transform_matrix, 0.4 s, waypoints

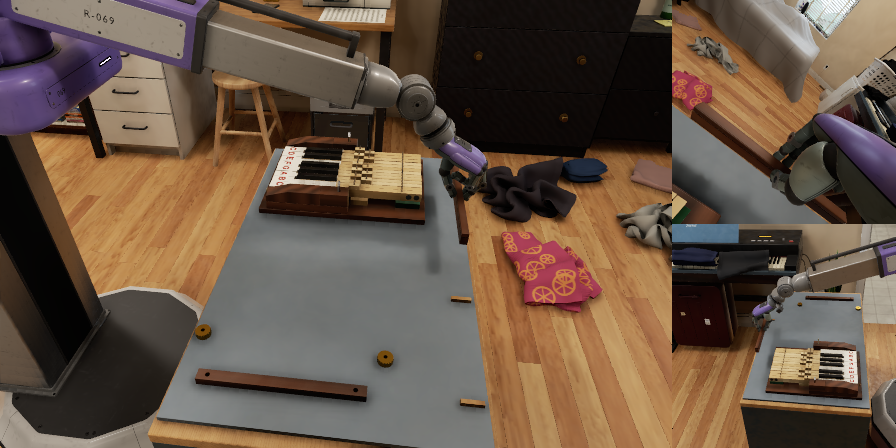R 848 87 112, 0 0 -100, 100 2 0, 9, tips 15 36 122, 24 60 122, 7 60 123, -8 28 65, -17 31 57. Base. Camera 699 -758 663, -9 79 -61, 99 12 0
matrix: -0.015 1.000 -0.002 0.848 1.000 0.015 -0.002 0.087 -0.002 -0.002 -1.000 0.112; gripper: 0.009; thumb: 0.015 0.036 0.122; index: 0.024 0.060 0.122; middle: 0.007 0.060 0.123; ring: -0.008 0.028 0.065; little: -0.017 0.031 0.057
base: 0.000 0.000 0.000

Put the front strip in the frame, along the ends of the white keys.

matrix: -0.331 0.944 0.003 0.820 0.944 0.331 -0.003 0.144 -0.004 0.002 -1.000 0.145; gripper: 0.000; thumb: 0.017 0.049 0.116; index: 0.023 0.054 0.121; middle: 0.006 0.054 0.120; ring: -0.008 0.028 0.064
